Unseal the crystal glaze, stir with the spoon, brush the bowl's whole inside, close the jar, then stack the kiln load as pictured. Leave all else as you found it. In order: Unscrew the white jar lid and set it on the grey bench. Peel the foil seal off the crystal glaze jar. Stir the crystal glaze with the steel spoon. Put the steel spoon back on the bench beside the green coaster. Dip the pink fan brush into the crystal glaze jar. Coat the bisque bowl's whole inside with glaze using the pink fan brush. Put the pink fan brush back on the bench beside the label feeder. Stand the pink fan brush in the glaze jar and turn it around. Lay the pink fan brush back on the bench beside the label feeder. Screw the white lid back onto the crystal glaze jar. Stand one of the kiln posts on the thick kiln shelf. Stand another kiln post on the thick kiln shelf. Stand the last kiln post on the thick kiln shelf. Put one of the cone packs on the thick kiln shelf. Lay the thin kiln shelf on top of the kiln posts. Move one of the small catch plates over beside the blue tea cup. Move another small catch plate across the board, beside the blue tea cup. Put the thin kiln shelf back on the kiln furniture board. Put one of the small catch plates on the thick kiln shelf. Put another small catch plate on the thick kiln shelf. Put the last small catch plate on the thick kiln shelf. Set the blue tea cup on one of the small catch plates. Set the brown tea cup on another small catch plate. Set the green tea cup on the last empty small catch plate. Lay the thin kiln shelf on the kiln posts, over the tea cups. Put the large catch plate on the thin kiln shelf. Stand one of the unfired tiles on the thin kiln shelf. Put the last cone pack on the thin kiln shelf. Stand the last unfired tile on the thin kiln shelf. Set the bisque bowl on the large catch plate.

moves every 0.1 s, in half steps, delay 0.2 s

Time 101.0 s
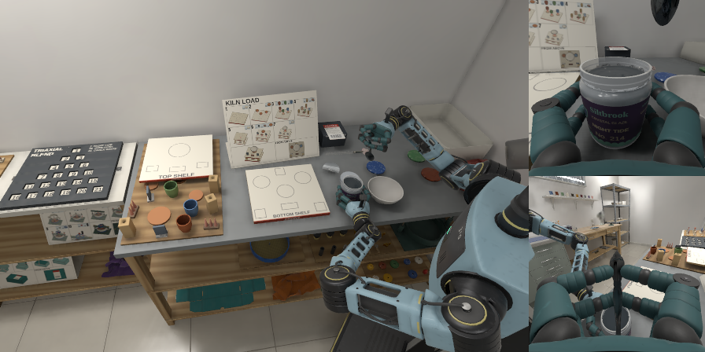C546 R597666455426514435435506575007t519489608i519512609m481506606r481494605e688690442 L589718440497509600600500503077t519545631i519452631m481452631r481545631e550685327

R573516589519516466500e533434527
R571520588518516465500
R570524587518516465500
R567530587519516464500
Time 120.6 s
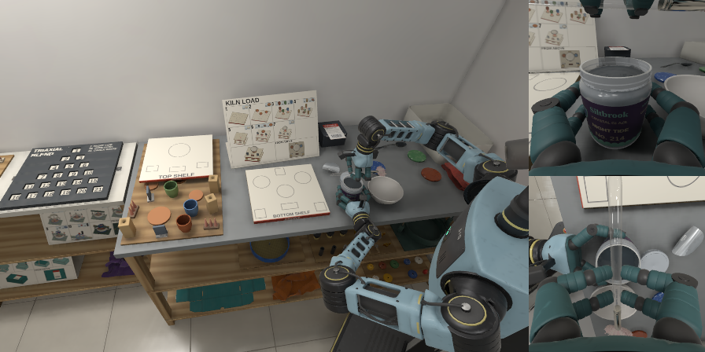C546 R589697441500600500490500599005t519490608i519510608m481510608r481490608e661662458 L589718440497509600600500503077t519545631i519452631m481452631r481545631e550685327

Lt500493500i500511500m500511500r500489500
Lt500501500i500499500m500499500r500501500
Lt500503500i500497500m500497500r500503500
Lt500505500i500495500m500495500r500505500
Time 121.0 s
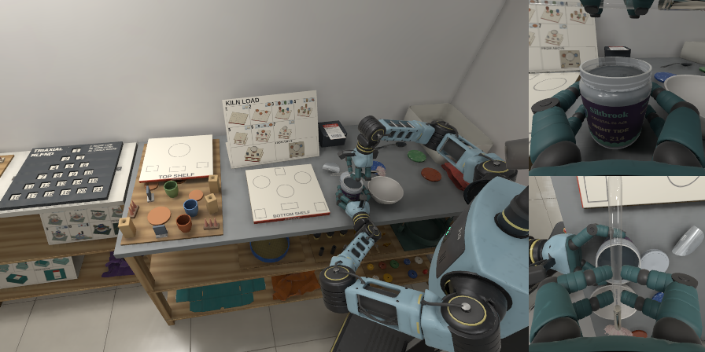C546 R589697441500600499490500599005t519490608i519510608m481510608r481490608e661662458 L589718440497509600600500503078t519545631i519451631m481451631r481545631e550685327

Lt500516500i500485500m500485500r500516500
Li500487500m500487500
Lt500510500i500494500m500493500r500510500
Lt500502500
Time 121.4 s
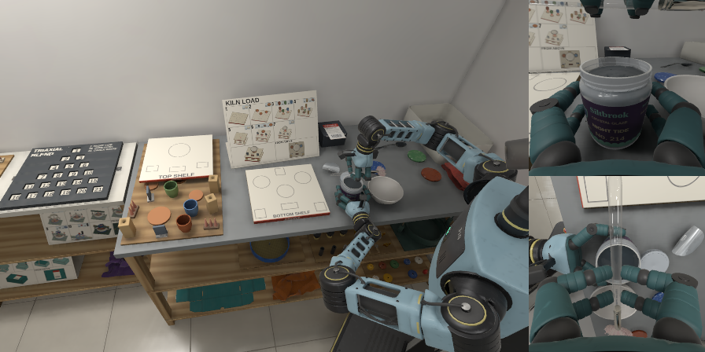C546 R589697441500600499490500599005t519490608i519510608m481510608r481490608e661662458 L589718440497509600600500503098t519556631i519441631m481442631r481555632e550685327

Lm500502500
L501496493
L502486477
L501474460e472474486
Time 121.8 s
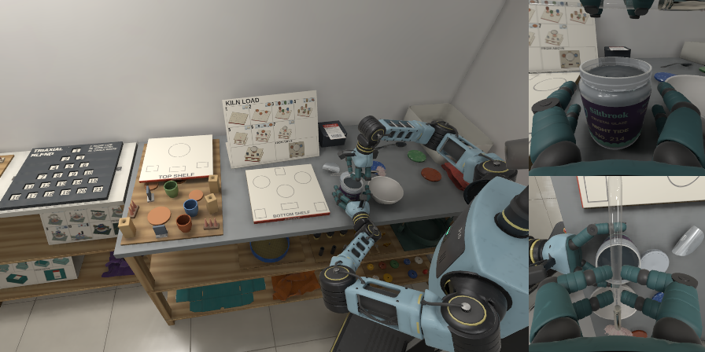C546 R589697441500600499490500599005t519490608i519510608m481510608r481490608e661662458 L589718440497509600600500503107t519562631i519439631m481438631r481561631e550685327

R500498497 L501462448e464458484
L503454443e462452482
L504438445e462440485
L501424448e463430488
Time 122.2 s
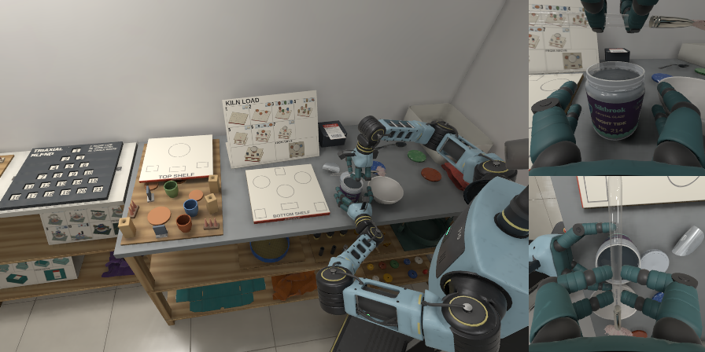C546 R589697441500600499490500599005t519490608i519510608m481510608r481490608e661662458 L589713433497509600600500503106t519562631i519439631m481439631r481561631e544679323

L502412450e463412491
L503414455e470404497
L502440467
L502470483
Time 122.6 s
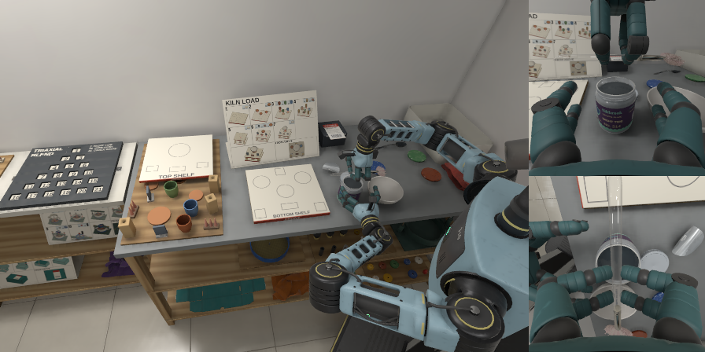C546 R589697441500600499490501599005t519490608i519510608m481510608r481490608e661662458 L589700424497509600600500503106t519562631i519439631m481439631r481561631e538664322

hold
hold
hold
R500496497 L500496497
